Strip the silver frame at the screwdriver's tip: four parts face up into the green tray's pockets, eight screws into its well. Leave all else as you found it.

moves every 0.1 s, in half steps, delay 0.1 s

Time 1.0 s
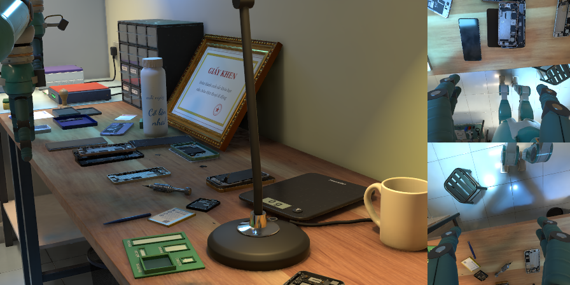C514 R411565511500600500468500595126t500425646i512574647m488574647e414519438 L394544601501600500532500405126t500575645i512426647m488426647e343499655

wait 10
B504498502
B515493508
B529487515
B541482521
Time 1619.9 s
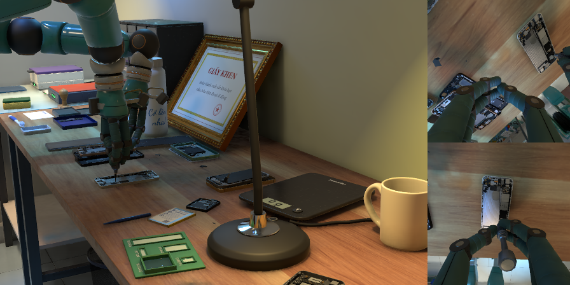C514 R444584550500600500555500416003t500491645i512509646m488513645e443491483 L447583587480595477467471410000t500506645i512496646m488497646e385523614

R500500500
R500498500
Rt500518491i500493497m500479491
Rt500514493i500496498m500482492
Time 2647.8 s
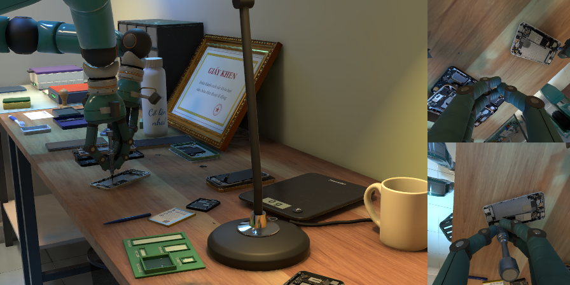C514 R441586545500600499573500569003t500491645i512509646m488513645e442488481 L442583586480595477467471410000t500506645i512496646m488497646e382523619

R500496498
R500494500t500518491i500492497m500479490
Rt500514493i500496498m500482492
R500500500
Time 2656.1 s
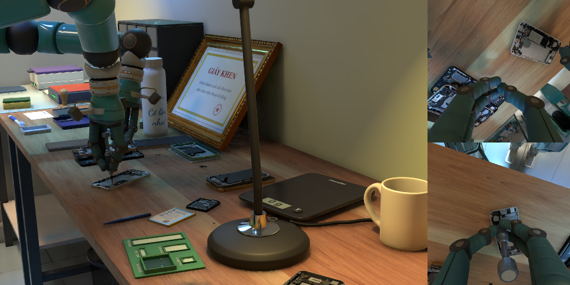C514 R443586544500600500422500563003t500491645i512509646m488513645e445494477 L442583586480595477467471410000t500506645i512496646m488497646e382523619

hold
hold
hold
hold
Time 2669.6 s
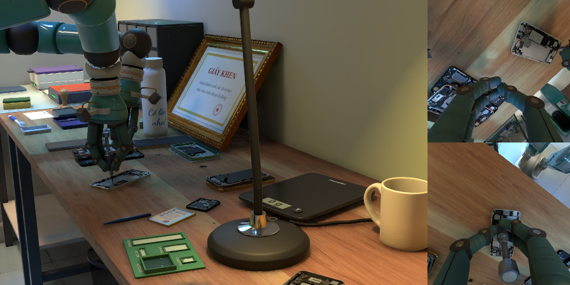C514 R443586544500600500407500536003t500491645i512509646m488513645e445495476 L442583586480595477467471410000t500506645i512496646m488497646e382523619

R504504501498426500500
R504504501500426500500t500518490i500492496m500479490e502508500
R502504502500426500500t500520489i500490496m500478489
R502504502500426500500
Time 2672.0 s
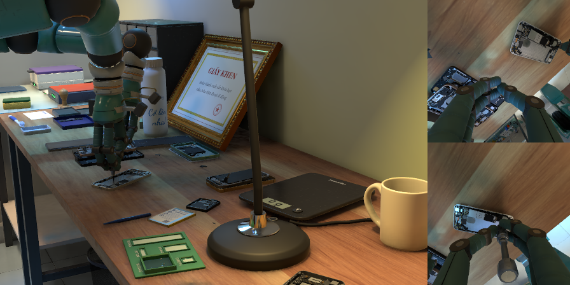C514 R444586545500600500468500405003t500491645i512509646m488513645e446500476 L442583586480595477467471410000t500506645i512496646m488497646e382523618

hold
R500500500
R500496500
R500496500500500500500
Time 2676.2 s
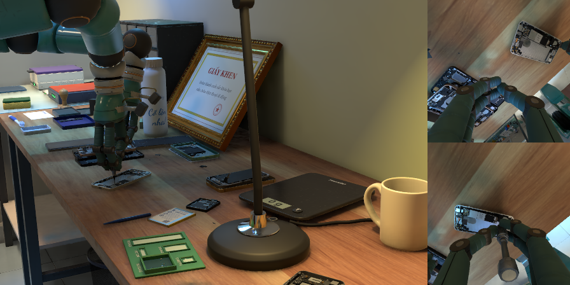C514 R445586545500600500468500405003t500491645i512509646m488513645e446500475 L442583586480595477467471410000t500506645i512496646m488497646e382523618

hold
hold
hold
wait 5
R500498500
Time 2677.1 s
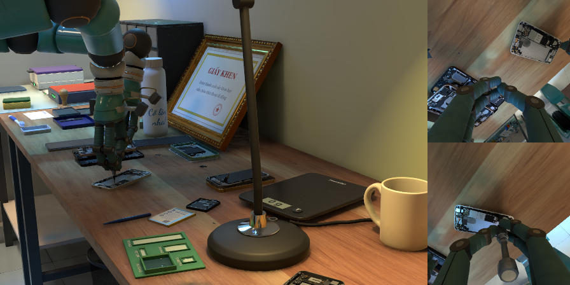C514 R445586545500600500468500405003t500491645i512509646m488513645e446500475 L442583586480595477467471410000t500506645i512496646m488497646e382523618

R500494500e498490502
R500494500t500518491i500492497m500480491
Rt500514493i500495498m500483492
R500500500
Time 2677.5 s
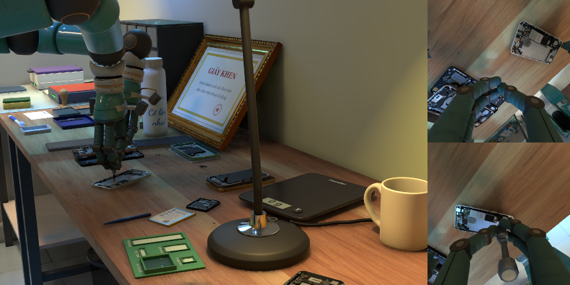C514 R445585545500600500468500405003t500491645i512509646m488513645e446499476 L443583586480595477467471410000t500506645i512496646m488497646e382523619

hold
R500504500
R500504500
R500506500
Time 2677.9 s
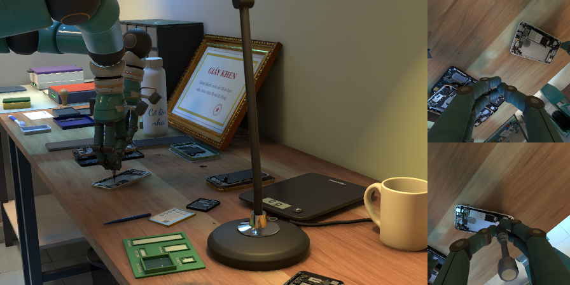C514 R445585545500600500468500405004t500490645i512509646m488513645e446499476 L443583586480595477467471410000t500506645i512496646m488497646e382523619

hold
Rt500516492i500494497m500482492
R500504498t500518491i500492496m500480491
Rt500520490i500490496m500479490
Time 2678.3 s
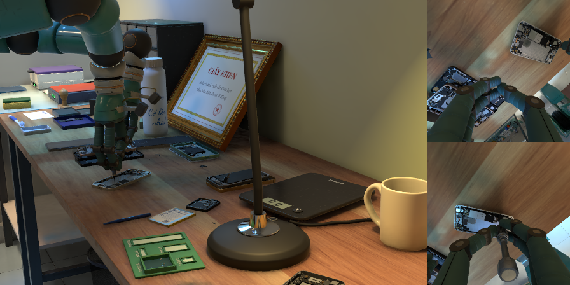C514 R445586545500600500468500405003t500490645i512509646m488513645e446499476 L442583586480595477467471410000t500506645i512496646m488497646e382523619

Rt500521489i500490496m500478490
hold
hold
hold
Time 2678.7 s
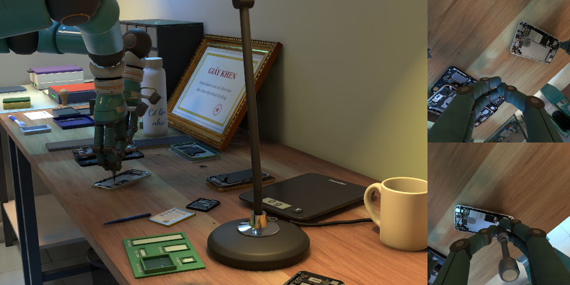C514 R445586545500600500468500405003t500491645i512509646m488513645e446499476 L442583586480595477467471410000t500506645i512496646m488497646e382523619

hold
hold
hold
hold
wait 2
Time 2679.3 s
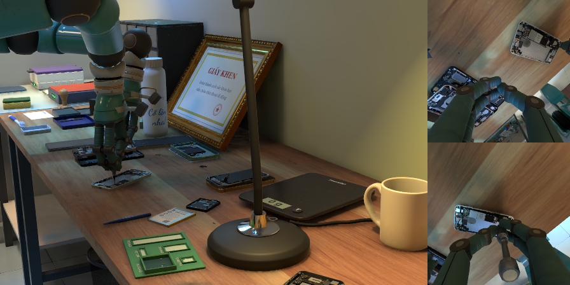C514 R445586545500600500468500405003t500491645i512509646m488513645e446499476 L442583586480595477467471410000t500506645i512496646m488497646e382523619

hold
R500502500
R500500500
hold
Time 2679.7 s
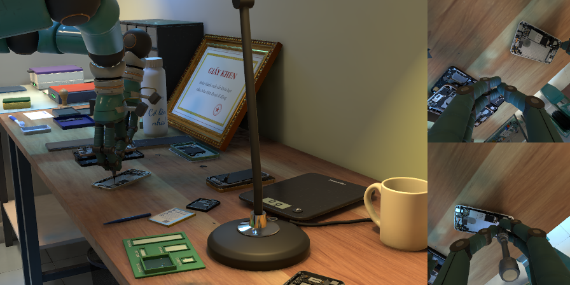C514 R445586545500600500468500405003t500491645i512509646m488513645e446499476 L442583586480595477467471410000t500506645i512496646m488497646e382523619

R500498500t500518491i500492497m500480491
R500494500t500514493i500495498m500483492
R500492500
R500490500
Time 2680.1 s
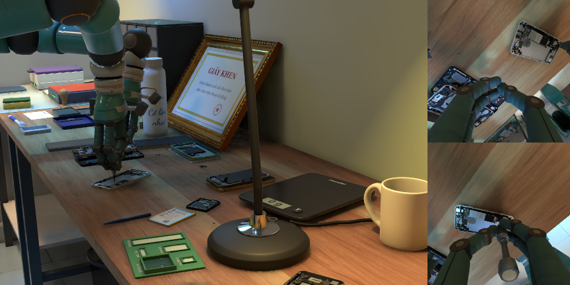C514 R445585545500600500468500405004t500490645i512509646m488513645e446499476 L443583586480595477467471410000t500506645i512496646m488497646e382523619

R500490500500506500500
R500494498500542500500
R500498498500580500500e498490500
R500500498500600500500
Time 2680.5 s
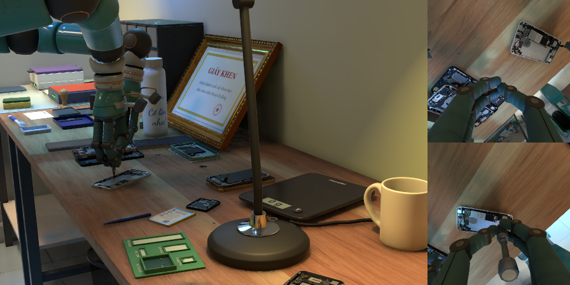C514 R445583545500600500449500414004t500490645i512509646m488513645e446497475 L443583586480595477467471410000t500506645i512496646m488497646e382523619

R500500498500604500500t500517492i500493497m500481492e498488500
R499502496500604500500t500519490i500491496m500479490
R497500496500602500500t500521488i500489495m500478489e498488502
R497500496500602500500
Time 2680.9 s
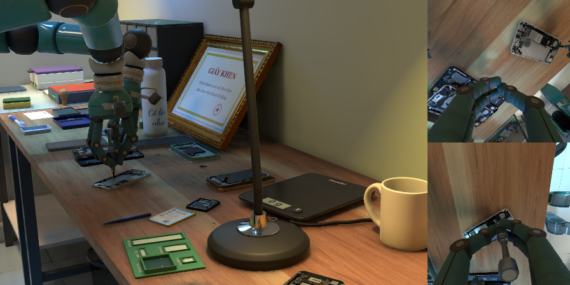C514 R445583544500600500407500463003t500491645i512509646m488513646e445496476 L442583586480595477467471410000t500506645i512496646m488497646e382523619

R498498498502604500500t500521489e494484503
R498500498502604500500t500520489
R498498500500602500500
R496500501500602502500e497490505
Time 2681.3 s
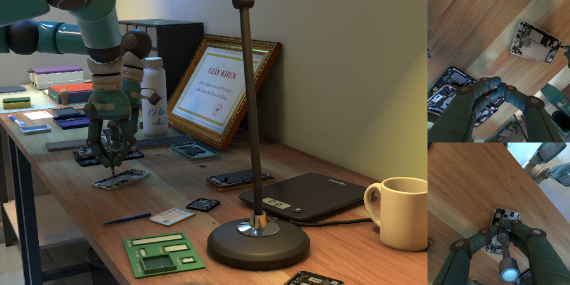C514 R444583544500600500411500546003t500491645i512509646m488513645e444493476 L442583586480595477467471410000t500506645i512496646m488497646e382523619

R496500501500604500500
R496500501500604500500e495484507
R498498502502604500500
R498500502502604500500e495488509
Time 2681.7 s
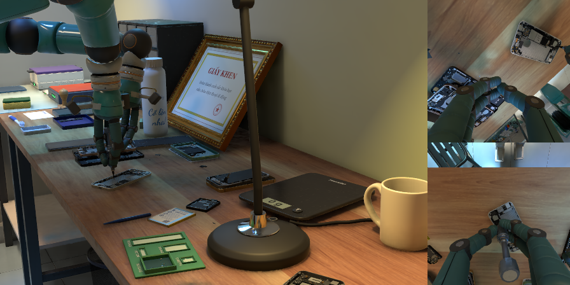C514 R443583544500600500467500594003t500491645i512509646m488513645e443490478 L443582586480595477467471410000t500506645i512496646m488497646e382523618

R498502502500596500500
R498498502500560500500
R500498500500522500500
Rt500518491i500491497m500479491
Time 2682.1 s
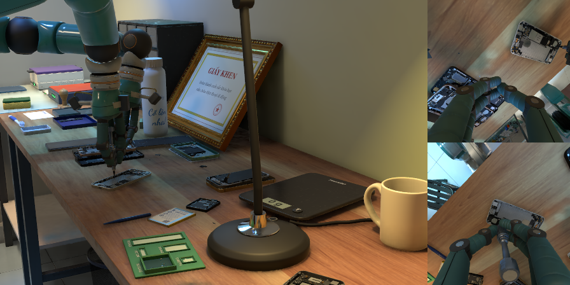C514 R443583544500600500522500598003t500491645i512509646m488513645e443489479 L443583586480595477467471410000t500506645i512496646m488497646e382523619

Rt500514493i500495498m500483492
hold
hold
hold
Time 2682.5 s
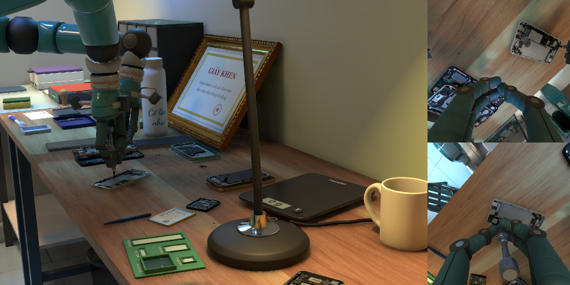C514 R443583544500600499522501598004t500490645i512509646m488513645e443489479 L443583586480595477467471410000t500506645i512496646m488497646e382523619

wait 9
R498500502502544500500e495488507
R499500504502588500500
R499498504500606500500t500515493i500493497m500482492e492484515
R501498504500606502500t500517491i500492496m500480491
